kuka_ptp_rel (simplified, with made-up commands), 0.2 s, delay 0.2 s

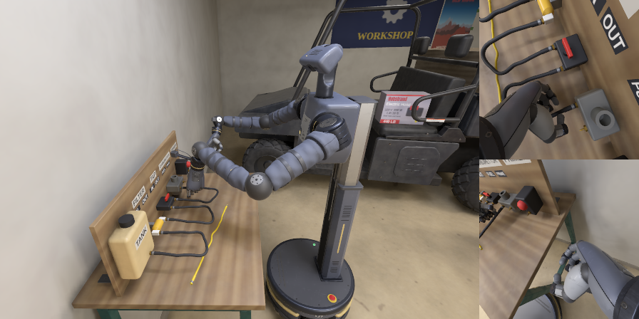R joints 47 44 -38 74 91 -79 22, 566 -233 75, -47 60 -64, 88 24 -42, 10, tips 17 29 107, 17 65 108, 7 44 74, -10 40 66, -21 39 60. L joints 62 27 -60 80 52 -89 148, 655 127 71, 36 -59 -72, 3 -77 64, 10, tips 17 -29 107, 17 -65 108, 6 -44 74, -10 -40 66, -21 -39 59. Torso joints 740. Base. Camera 375 1025 655, 4 -90 -44, -100 -3 -2

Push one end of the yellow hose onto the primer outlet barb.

R: PTP_REL {A1 0.06, A2 -0.02, A3 0.00, A4 -0.05, A5 0.01, A6 -0.05, A7 0.00}
R: GRIP(10.8)
L: PTP_REL {A1 0.32, A2 4.77, A3 -0.82, A4 8.80, A5 1.29, A6 -2.75, A7 -4.60}
L: GRIP(10.2)
